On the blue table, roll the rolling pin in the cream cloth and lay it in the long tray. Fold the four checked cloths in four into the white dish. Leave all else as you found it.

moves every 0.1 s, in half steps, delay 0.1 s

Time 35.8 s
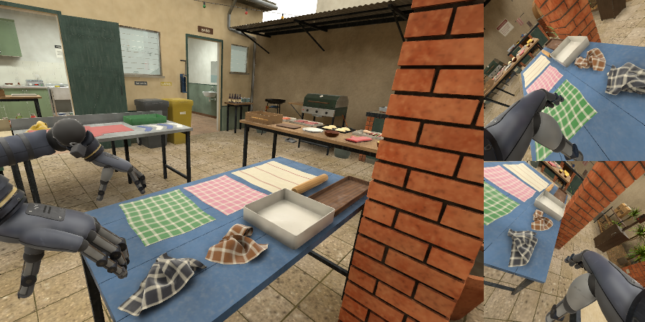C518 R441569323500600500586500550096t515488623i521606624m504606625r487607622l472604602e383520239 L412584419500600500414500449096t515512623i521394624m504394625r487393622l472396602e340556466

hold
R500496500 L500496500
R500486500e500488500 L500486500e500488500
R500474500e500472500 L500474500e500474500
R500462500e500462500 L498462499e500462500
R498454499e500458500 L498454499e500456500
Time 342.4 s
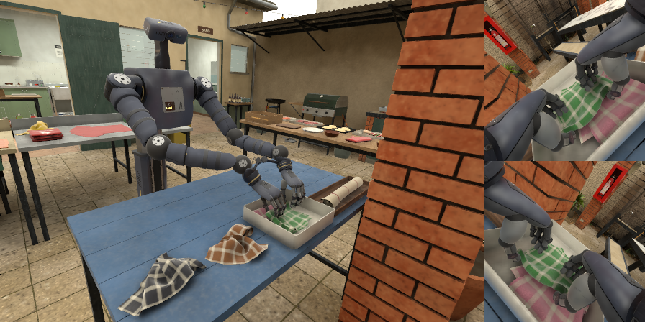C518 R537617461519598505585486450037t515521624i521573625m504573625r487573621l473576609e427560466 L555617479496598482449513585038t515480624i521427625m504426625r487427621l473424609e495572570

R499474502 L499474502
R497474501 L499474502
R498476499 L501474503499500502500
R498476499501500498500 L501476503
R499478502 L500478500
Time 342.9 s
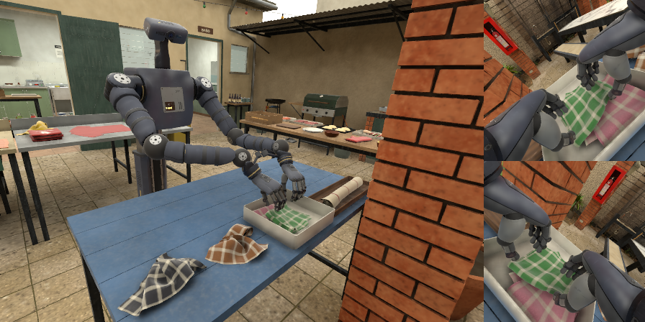C518 R536610461520598505585486450037t515521624i521573625m504573625r487573621l473576609e426559464 L555610480495598482449513585038t515480624i521427625m504426625r487427621l473424609e496571571

R498484499 L500484500
R500490500 L500490500
R500494500 L499494502
R500496500
hold
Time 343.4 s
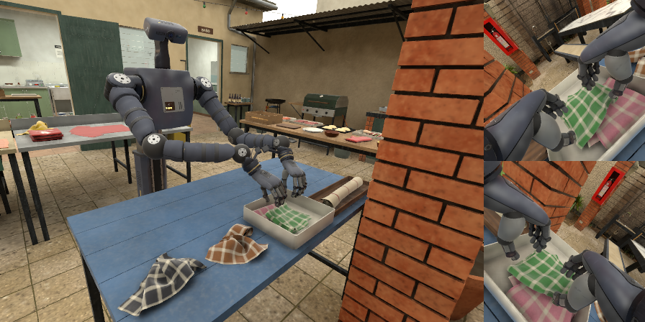C518 R536607461520598505585485450037t515521624i521573625m504573625r487573621l473576609e425559463 L555607480495598482449513585038t515480624i521427625m504426625r487427621l473424609e497571571

L498500499
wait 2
L500500500
R497498501 L499498502
R494496500 L500494504
R488490497 L501490509
R481482499 L498482514
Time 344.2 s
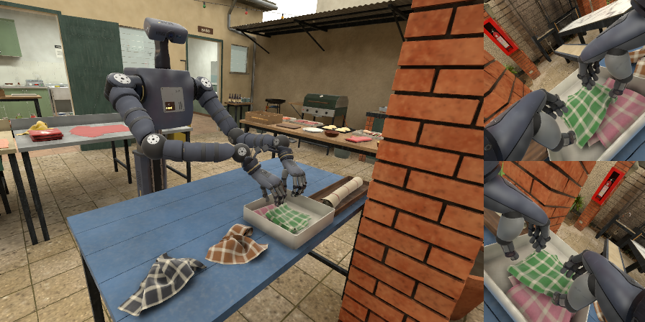C518 R535606460520598505585485450037t515521624i521573625m504573625r487573621l473576609e424559462 L555606481495598482449513585038t515480624i521427625m504426625r487427621l473424609e497572572

R475474498 L497474523
R467468497499500502500e472494469 L498466530
R462464497e470492468 L499462532
R461462494e469492470 L499462532
R465466496 L499466528
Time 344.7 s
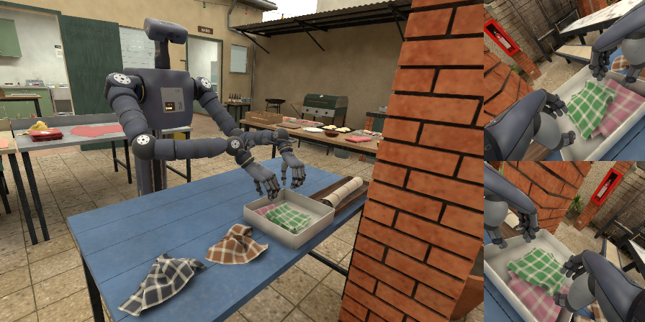C518 R527598460519598505585486450037t515521624i521573625m504573625r487573621l473576609e416558454 L555598488495598482449513585038t515480624i521427625m504426625r487427621l473424609e498573578

R471472496 L499472523
R481480499 L499480517500502500500
R488488497 L500488511
R494492500 L500494506e496502498
hold
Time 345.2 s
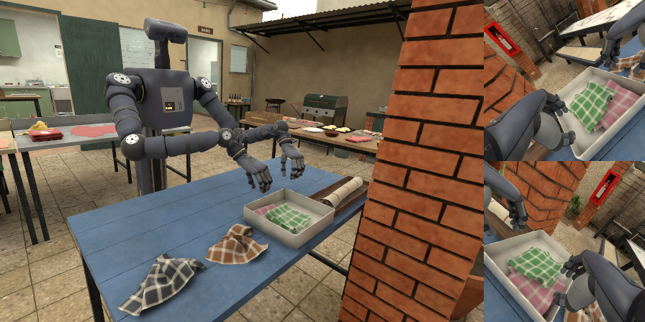C518 R521592459519598505585486450037t515521624i521573625m504573625r487573621l473576609e412557451 L555592493495598482450513586038t515480624i521427625m504426625r487427621l473424609e498574581

hold
hold
hold
R496492500
R489482500
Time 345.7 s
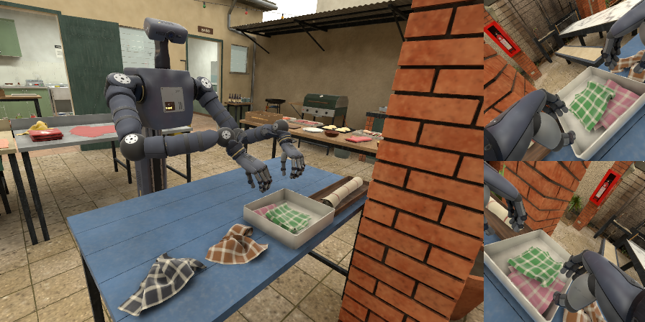C518 R520591459519598505585486450037t515521624i521573625m504573625r487573621l473576609e412557450 L555592493495598482450513586038t515480624i521427625m504426625r487427621l473424609e498574580

R480466496497500501500
R469452496
R457438495497500503500
R444428494
R436428492497498503500
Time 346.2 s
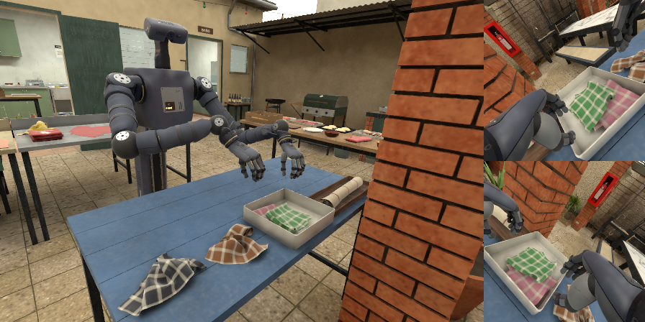C518 R511577458518598502585486450037t515521624i521573625m504573625r487573621l473576609e406552444 L555592493495598482450513586038t515480624i521427625m504426625r487427621l473424609e498574580

R430434490496496505500e457466464
R428438491494494504500e450464464
R424440490495492502500
R420444488497492503500
R416448488496492505500
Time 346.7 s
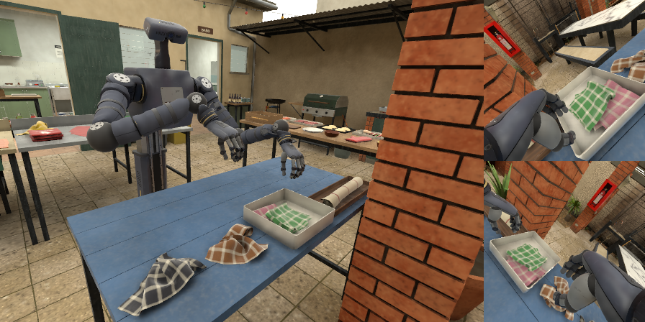C518 R488559455515599498589485456037t515521624i521573625m504573625r487573621l473576609e391544436 L554592493495598482450513586038t515480624i521427625m504426625r487427621l473424609e498574580

R411452489494490504500
R410456488494490504500
R420466488
R437476491498496504500
R457486495498496504500
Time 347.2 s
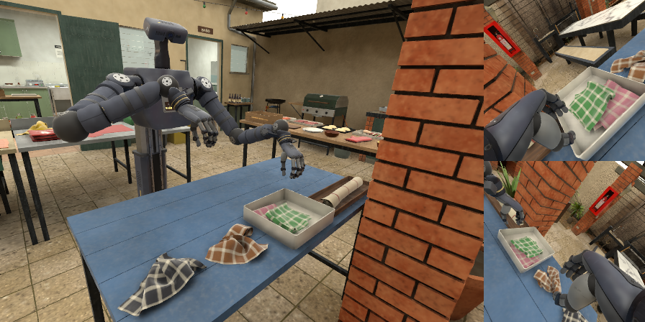C518 R468549452513599495591486462037t515521624i521573625m504573625r487573621l473576609e371536431 L554592493495598482450513586038t515480624i521427625m504426625r487427621l473424609e498574580

R476492496499496502500
R490496498
hold
hold
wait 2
L499496497498502499500
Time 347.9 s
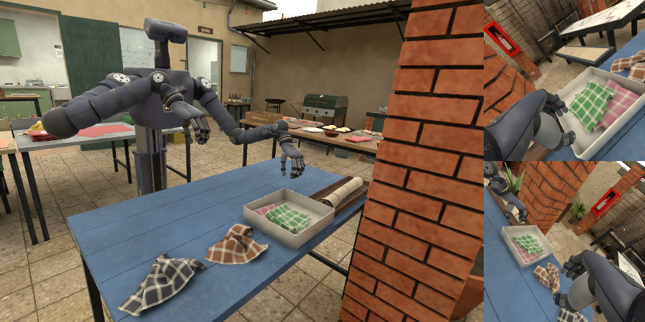C518 R465548451513599495592486464037t515521624i521573625m504573625r487573621l473576609e368534431 L554592493495598482450513586038t515480624i521427625m504426625r487427621l473424609e498574580

L497492488494506498500
L492486479493508497500
L486480470489512495500e506494496
L483472463483516495500e510492498
L484464456481518494500e510490496
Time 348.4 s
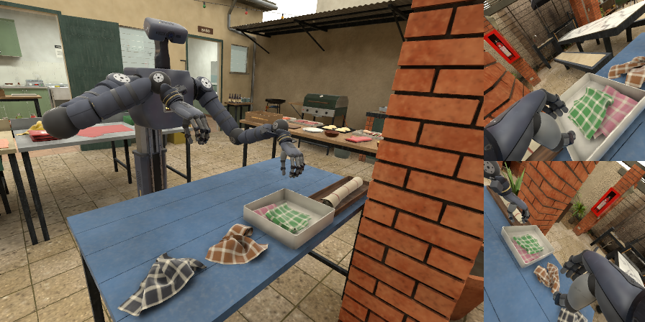C518 R465548451513599495592486464037t515521624i521573625m504573625r487573621l473576609e368534431 L552588487496597475458521588038t515480624i521427625m504426625r487427621l473424609e499572579

L482458451477520492500e509488493
L477452447473522491500e509488493
L473444445469520491500e509488493
L471436444467520490500e510486491
L473430445463518489500e511484489
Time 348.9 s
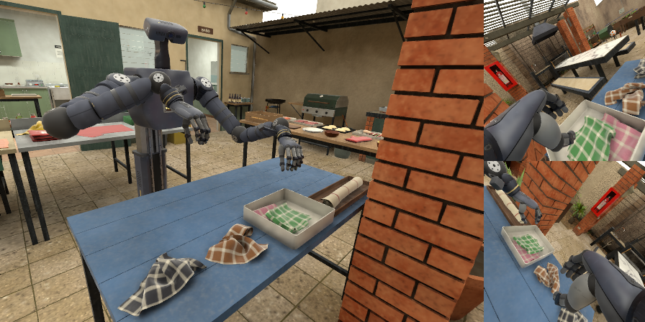C518 R465548451513599495592486464037t515521624i521573625m504573625r487573621l473576609e368534431 L546574472496588453477545586038t515480624i521427625m504426625r487427621l473424609e502569577

L475424446461516490500e513482490
L478422449460512492500e514480488
L485416454460508492500e514478487
L489416459461504494500e514478487
L497416462460498496500e514478487
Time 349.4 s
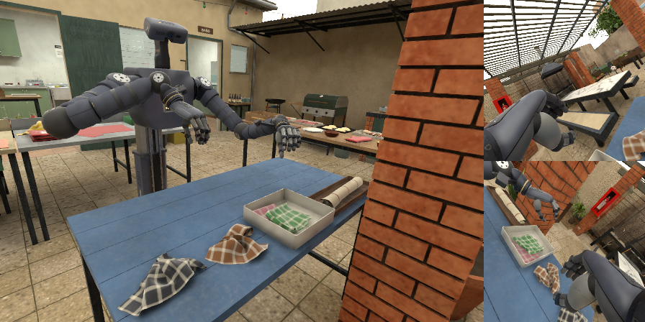C518 R465548451513599495592486464037t515521624i521573625m504573625r487573621l473576609e368534431 L540552456496565424492575565038t515480624i521427625m504426625r487427621l473424609e506563574

L507420468461492499500e514476488
L515426474467488501500e514474488
L525434478472482504500e514474487
L535444480477478508500e513474486
L544456484483474510500e512472488
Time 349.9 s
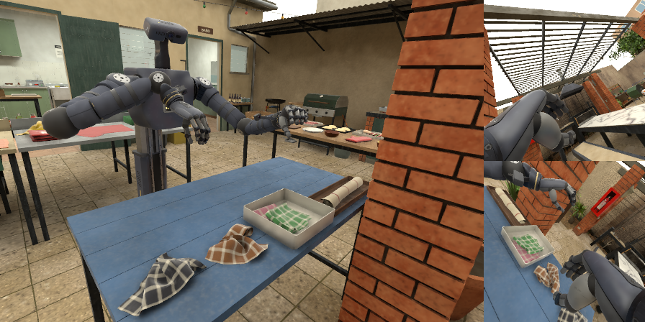C518 R465548451513599495592486464037t515521624i521573625m504573625r487573621l473576609e368535431 L545530448506539408486591538038t515480624i521427625m504426625r487427621l473424609e510555570

L550470489489470511500e511472489
L555486493497468512500
L556502496506468516500e513470490
L555514499513468516500e512470492
L553530503519468517500e512468492
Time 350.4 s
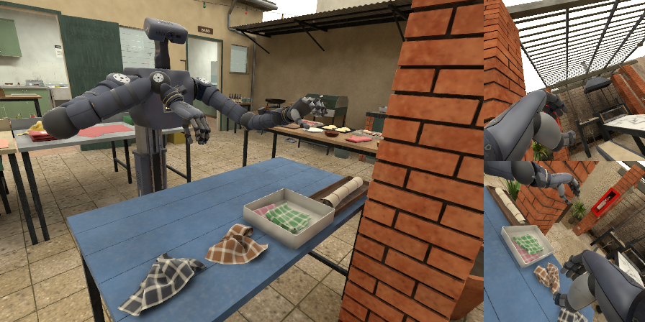C518 R465548451513599495592486464037t515521624i521573625m504573625r487573621l473576609e368534431 L560526445528539412465589528038t515480624i521427625m504426625r487427621l473424609e513547567

L545540506525472519500e510470491
L539548510529474519500e509470493
L531554515533478520500e509470493
L525556519536482522500e508470497
L513558521537486520500e509470495
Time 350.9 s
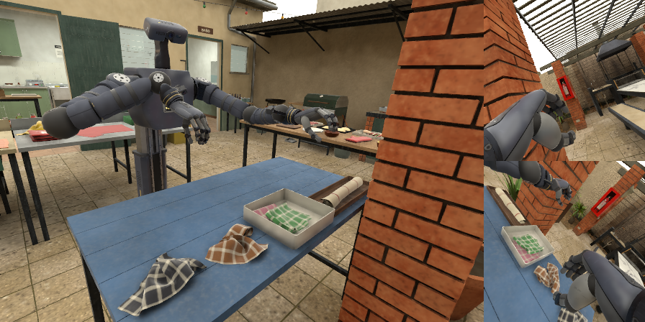C518 R465548451513599495592486464037t515521624i521573625m504573625r487573621l473576609e368534431 L572542449537569438440569541038t515480624i521427625m504426625r487427621l473424609e516539565

L505556524537490520500e506476496
L499552528537494520500e506476496
L493548527535498519500e505478493
L490544528532498518500e505478498
L485538526530500517500e503480497
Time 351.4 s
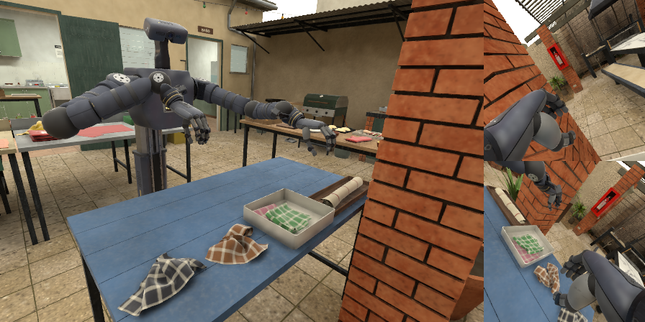C518 R465548451513599495592486464037t515521624i521573625m504573625r487573621l473576609e368534431 L571557458526591467428541556038t515480624i521427625m504426625r487427621l473424609e517533564

L485532526528502516500e502484496
L484526522524504515500e502482496
L485522520519504512500e503486499
L488516519515504511500e503490499
L489512515512504507500e503492497
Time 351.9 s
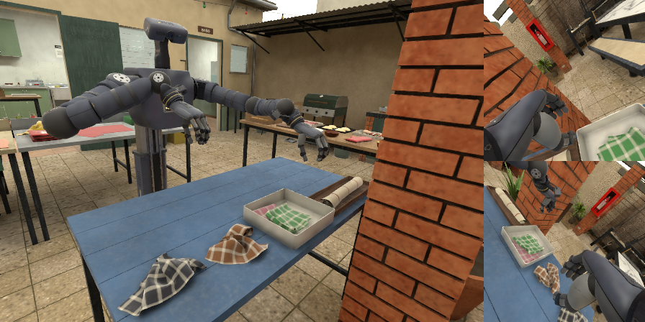C518 R465548451513599495592486464037t515521624i521573625m504573625r487573621l473576609e368534431 L567564464514598485426520564038t515480624i521427625m504426625r487427621l473424609e518529564

L492506509508502506500
L496502505505500504500
hold
L500500500
hold
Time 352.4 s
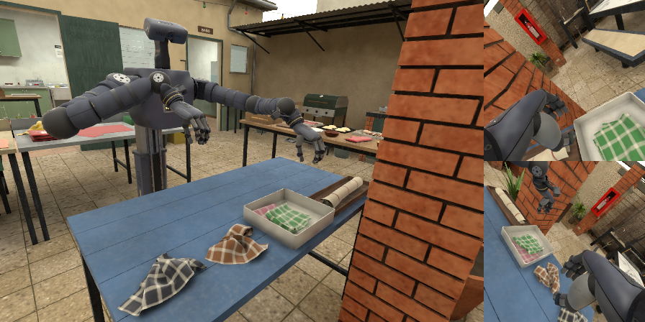C518 R465548451513599495592486464037t515521624i521573625m504573625r487573621l473576609e368534431 L566566466510599491426514566038t515480624i521427625m504426625r487427621l473424609e518528564

hold
R499504502 L500504500
R500512500e498508499 L500512500e500512500
R500524500e498520499 L500524500e500524500
R500534500e498534499 L500536500e500536500
R500546500e497542501 L500546500e500542500
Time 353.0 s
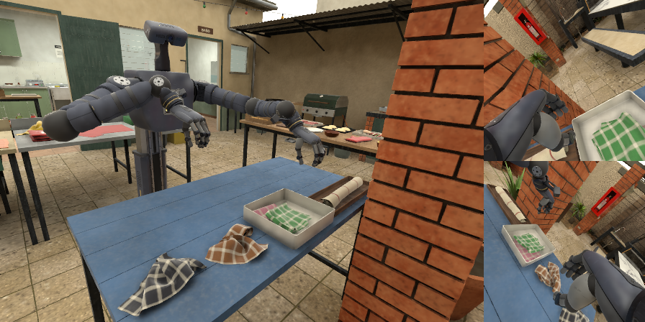C518 R464553451513599495592486464037t515521624i521573625m504573625r487573621l473576609e367539431 L566571466510599491426514566038t515480624i521427625m504426625r487427621l473424609e518533564

R500548500e497544501 L500548500e500544500
R500546500e497542501 L500546500e500544500
R500542500e500540500 L499542502e500542500
R500540500e500540500 L499538502e500540500
R500536500e500538500 L500536500e500538500
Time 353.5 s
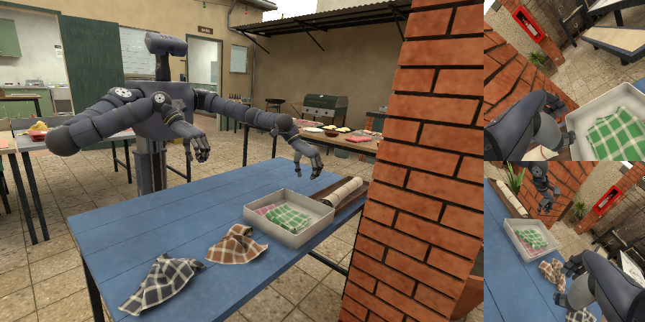C518 R465566451513599495592486464037t515521624i521573625m504573625r487573621l473576609e367551431 L566583466510599491426514566038t515480624i521427625m504426625r487427621l473424609e518545564

R499536502e500538500 L500538500e500538500
R500536500e500538500 L500536500e500536500
R500536500e500536500 L500536500e500536500
R500536500e500536500 L500536500e500538500
R499536502e500538500 L500536500e500538500
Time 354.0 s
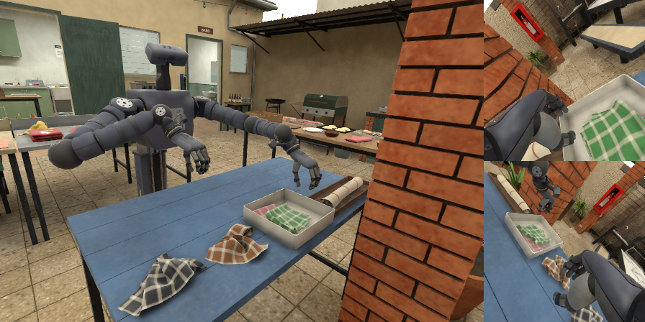C518 R465578451513599495592486464037t515521624i521573625m504573625r487573621l473576609e367561431 L566595466510599491426514566038t515480624i521427625m504426625r487427621l473424609e518556564

R500534500e500538500 L500534500e502536501
R500538500e500540500 L500538500e502538501
R500540500e500542500 L499540502e500542500
R500536500e500538500 L499536502e500538500
R500524500e503530497 L500524500e502530501
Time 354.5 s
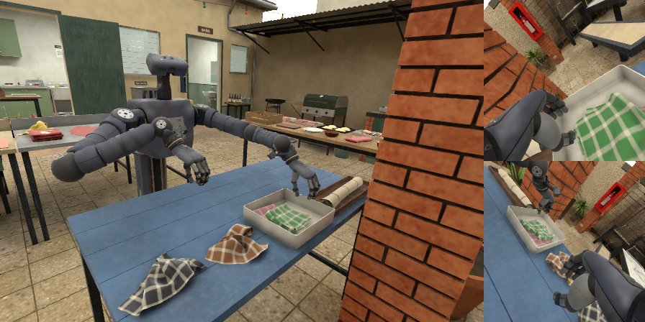C518 R465587451513599495592486464037t515521624i521573625m504573625r487573621l473576609e367572431 L566604466510599491426514566038t515480624i521427625m504426625r487427621l473424609e518566564

R499510502e503516497 L500510500
hold
hold
hold
hold
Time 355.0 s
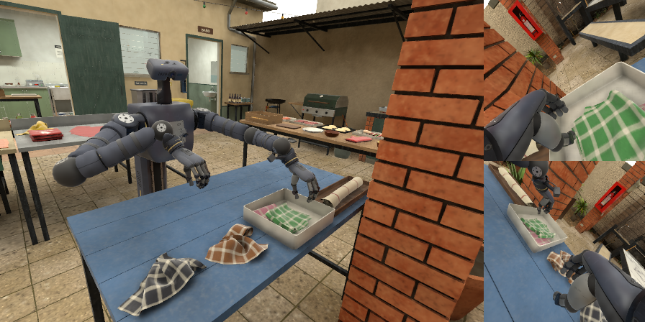C518 R464588452513599495592486464037t515521624i521573625m504573625r487573621l473576609e368574431 L566605466510599491426514566038t515480624i521427625m504426625r487427621l473424609e518568564

L503504499t500498500i500501500m500503500r500502500l500502500
L505506498t500495500i500504501m500505500r500505500l500504500
L508510497502502501500m500505500l500504500
L510516496t500496500i500505500m500504500r500504500l500504500
L516522494501502503500t500496499i500503499
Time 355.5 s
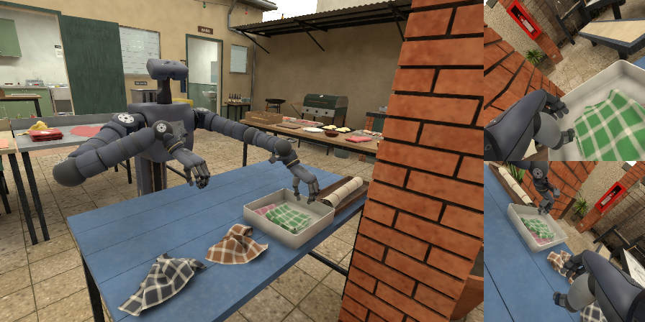C518 R464588451513599495592486464037t515521624i521573625m504573625r487573621l473576609e368574431 L568609465509599492426513567027t515474624i521432626m504432626r487432621l473429609e517568562

L518528493503504503500t501489498i500506499m500504499
L517530492503504503500t500499500i500502500m500501500
L514530493503502503500t500495499i500504499m500502499
L510532496503502503500t499505501i500498500m500499500
R500500500 L508532497
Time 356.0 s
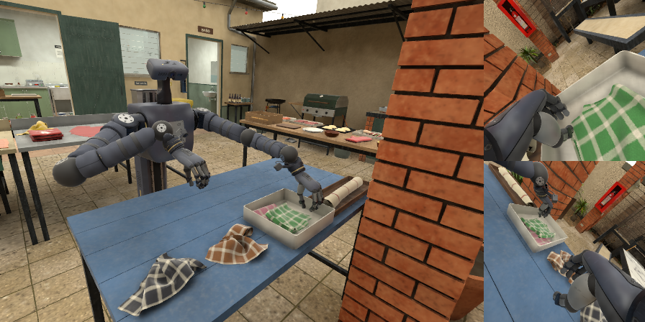C518 R464588451513599495592486464037t515521624i521573625m504573625r487573621l473576609e368574431 L571616464506600494428508569019t515469623i521436625m504435625r487433621l473430609e512569554

L505528498502500501500
L504522500
L503514499
L502510501
hold
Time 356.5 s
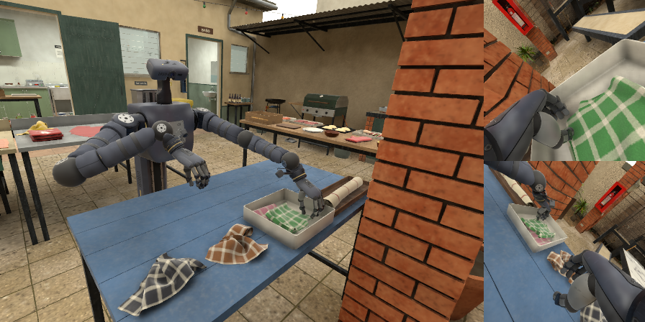C518 R464588451513599495592486464037t515521624i521573625m504573625r487573621l473576609e368574431 L572622463505600495428507569024t515473624i521434625m504434625r487433621l473430609e509570550

hold
hold
L500502500
L500504500
L500506500
L500506500
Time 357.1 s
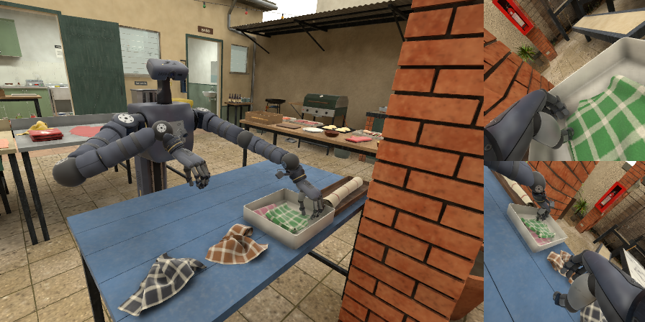C518 R465588451513599495592486464037t515521624i521573625m504573625r487573621l473576609e368574431 L573623463505600495428507569024t515473624i521434625m504434625r487433621l473430609e509570550

L500506500
hold
hold
Lt501500500
L500504500
hold
hold
Lt501501501
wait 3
Lt501495500i500503500m500504500r500504500l500505500
hold
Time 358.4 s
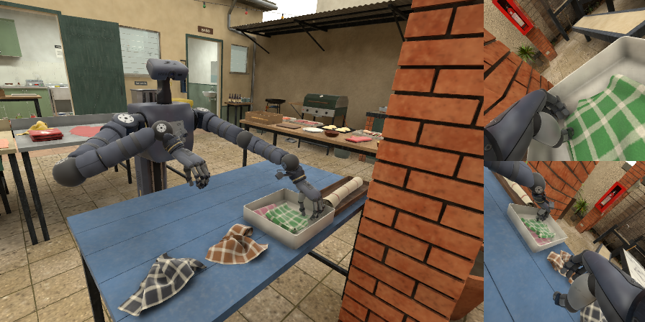C518 R464588451513599495592486464037t515521624i521573625m504573625r487573621l473576609e368574431 L572623463505600495428507569020t515470625i521435625m504436625r487435621l473433609e509570549

Lt500494499i500504500m500505500r500504500l500505500
Lt500495500i500504500m500505500r500504500l500506500
Lt500496500i500504500m500505500r500504500l500506500
Lt500497500i500504500m500505500r500505500l500506500
L502504501t500496500i500504500m500505500r500505500l500506500
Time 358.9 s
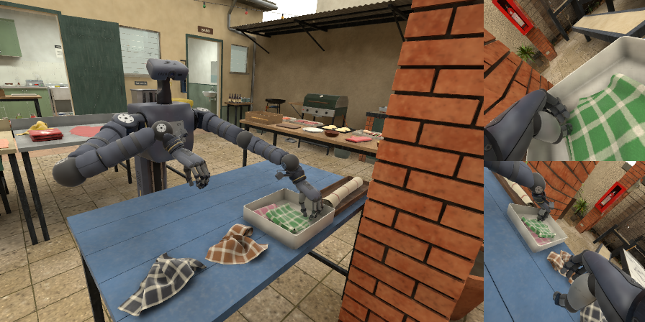C518 R464588451513599495592486464037t515521624i521573625m504573625r487573621l473576609e368574431 L572623463505600495428507569008t515464624i521441625m504443625r487441621l473441609e509570549

Lt500496500i500504500m500505500r500505500l500506500
Lt500496500i500504500m500505500r500505500l500506500
Lt500496500i500504500m500505500r500505500l500506500
L502504501t500496500i500504500m500505500r500505500
Lt500495500i500505500m500505500r500505500
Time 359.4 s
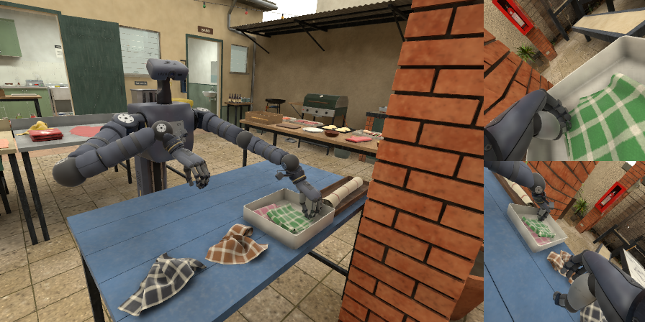C518 R464588451513599495592486464037t515521624i521573625m504573625r487573621l473576609e368574431 L572623463505600495428507569000t515459625i521446625m504450626r487449622l472450610e508570549

L500506500t500495500i500505500r500504500
Lt500494500i500506499
L502506501t501490496i500506497m501504498
Lt503473489i498516494m501507496
Lt506460479i497522490m501511494
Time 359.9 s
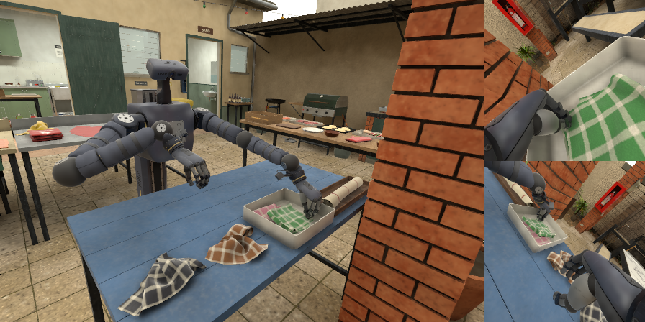C518 R464588451513599495592486464037t515521624i521573625m504573625r487573621l473576609e368574431 L573623463506600495428508569000t514456625i521449626m504453625r487453622l472451610e508570549

Lt506458476i498525488m501511493
hold
Lt506462477
Lm500511494
hold
L499506502
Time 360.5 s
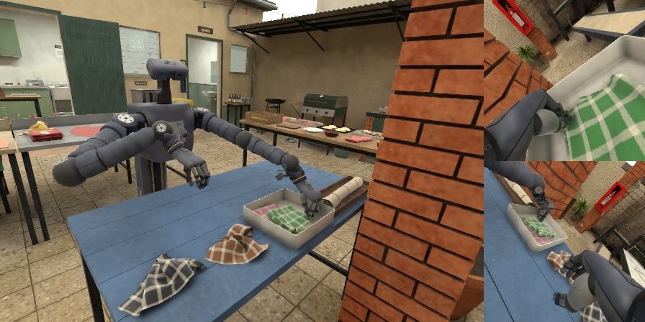C518 R464588451513599495592486464037t515521624i521573625m504573625r487573621l473576609e368574431 L573624463506600495428508569000t514452624i522448626m504454625r487453622l472451610e508570549

hold
hold
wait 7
L502502501
hold
L499496502
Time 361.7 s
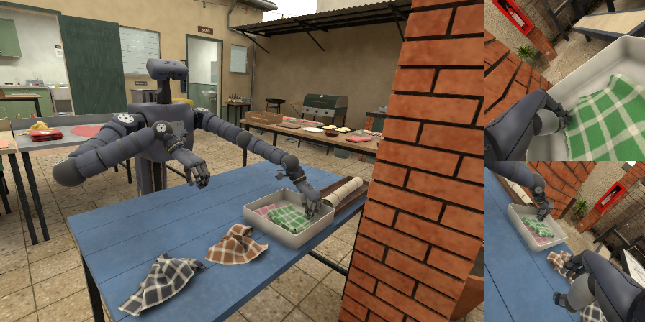C518 R464588451513599495592486464037t515521624i521573625m504573625r487573621l473576609e368574431 L573623463505600495428507569000t514452624i521449626m504454625r487453622l472451610e508570549

L499488502
L499482502
L497474501498500499500
L497472503
L496474505498500499500
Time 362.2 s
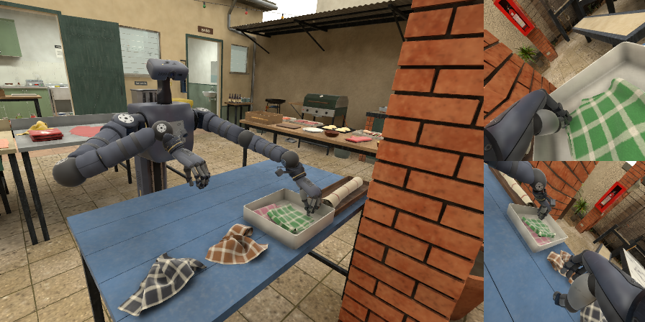C518 R464588451513599495592486464037t515521624i521573625m504573625r487573621l473576609e368574431 L572618464506600494428508569000t514452624i521449626m504454625r487453622l472451610e511570553

L492474503497500497500t501505500i500501499m500496500r500496500l500496500
L494476504
L494480504498500499500t501504500
L495482502498500499500t502483492i498512495m500502498r500499500
L495490502t502481491i498513495m500503498
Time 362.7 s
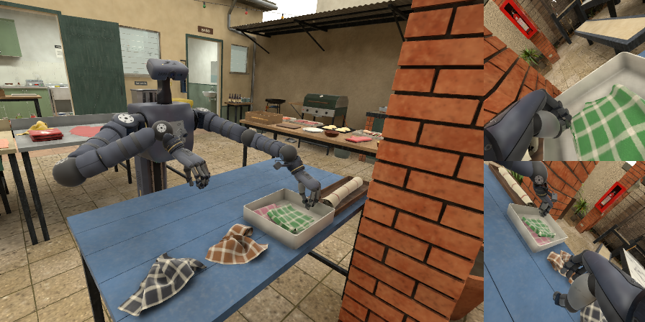C518 R465588451513599495592486464037t515521624i521573625m504573625r487573621l473576609e368574431 L570612464508599492428511569000t515454623i522447626m504452624r487449622l473447610e515570558

L497494501t501490496i499508497m500501500
Lt501501500i500504499m500498501
Li500503499
hold
Lt500499499
Lt500500499
Lt500505500i500497500m500494501r500495501l499495500
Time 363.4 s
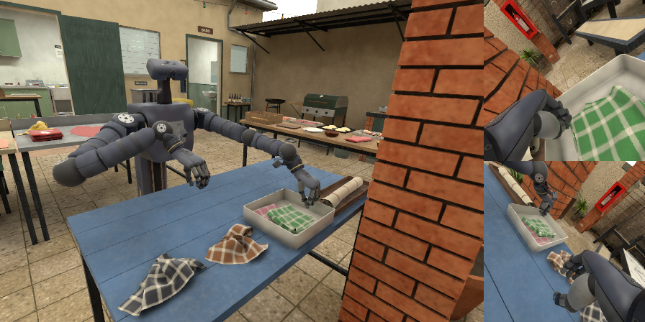C518 R465588451513599495592486464037t515521624i521573625m504573625r487573621l473576609e368574431 L570612464508599492428511569000t515455623i522447626m503451624r487449621l473447610e515569558

L500504500t499516502i501486502m499488502r500488501l499488500
L501510498501500503500t500522501i501483501m500482501r500484500l500484500
L502514496505500504500i499485500r501490499l499487500
L502516494507500505500i499492499m501490500r500491499l501491499
L500522496506502507500i499497499
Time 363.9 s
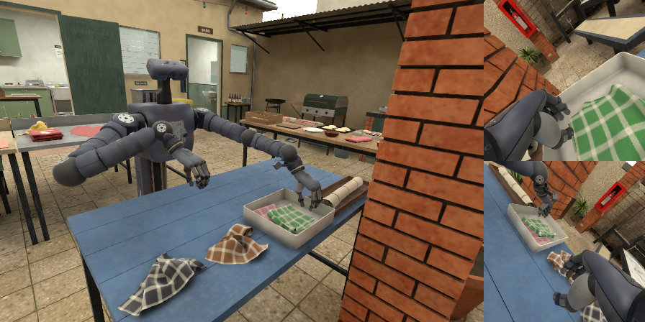C518 R465588451513599495592486464037t515521624i521573625m504573625r487573621l473576609e368574431 L570614464506600495428508569031t514477624i522430627m503432626r488433621l472430610e512569554

L500524496504500506500r500496500l501498500
L501524498503500503500m500499499
L501520498504500502500t500500501
L500516500t501499501i499501500
L498508499502500501500
